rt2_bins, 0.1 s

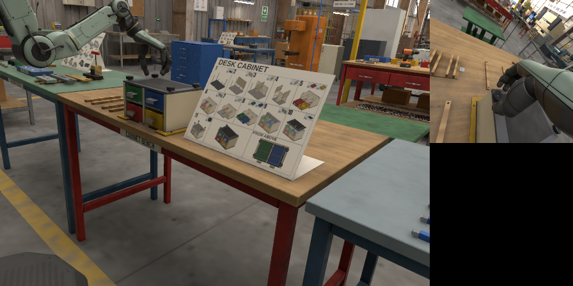R 617 188 1036, 5 0 -100, 99 -15 5, 44, tips 19 25 149, 31 88 150, 8 88 150, -13 48 79. Base. Camera 241 -1134 1233, 43 84 -34, 90 -43 6

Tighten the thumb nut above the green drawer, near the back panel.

0 128 128 125 128 128 128 174 128 130 128 128 126 128 128 127 128 128 128 128 128 128 128
